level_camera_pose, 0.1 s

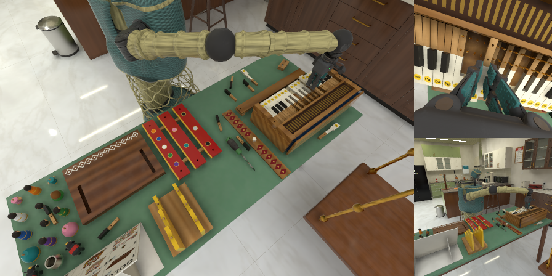R 520 744 726, -1 100 0, -82 -1 -58, 13. Base. Camera 890, -1 87 49, 100 1 0
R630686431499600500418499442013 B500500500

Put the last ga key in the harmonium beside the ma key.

R630686432499600499418499442007
